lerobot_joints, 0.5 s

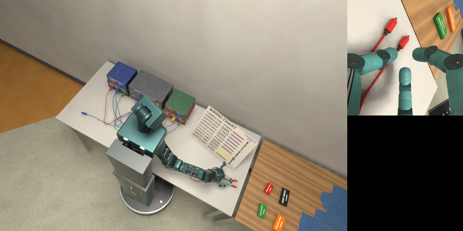R joints 87 18 90 37 -81 41, 185 -561 855, 12 -82 -56, -82 -40 41, 25, tips 0 -21 153, 18 10 152, -18 11 153. Torso joints 643. Base. Camera -345 -269 2449, 44 16 -88, 47 -88 8
{"j1.pos": 87.1, "j2.pos": 18.3, "j3.pos": 90.2, "j4.pos": 37.2, "j5.pos": -80.8, "j6.pos": 40.7, "grip.pos": 17, "thumb_x.pos": 0.0, "thumb_y.pos": -20.9, "thumb_z.pos": 152.6, "index_x.pos": 17.8, "index_y.pos": 10.3, "index_z.pos": 152.2, "middle_x.pos": -18.4, "middle_y.pos": 10.6, "middle_z.pos": 152.5, "t1.pos": 642.7, "forward.pos": 0.0, "left.pos": 0.0, "turn_left.pos": 0.0}

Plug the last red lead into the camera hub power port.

{"j1.pos": 87.5, "j2.pos": 26.4, "j3.pos": 73.0, "j4.pos": 39.0, "j5.pos": -74.9, "j6.pos": 32.9, "grip.pos": 17, "thumb_x.pos": 0.0, "thumb_y.pos": -21.0, "thumb_z.pos": 152.6, "index_x.pos": 18.0, "index_y.pos": 10.1, "index_z.pos": 152.2, "middle_x.pos": -18.7, "middle_y.pos": 10.5, "middle_z.pos": 152.5, "t1.pos": 642.7, "forward.pos": 0.0, "left.pos": 0.0, "turn_left.pos": 0.0}
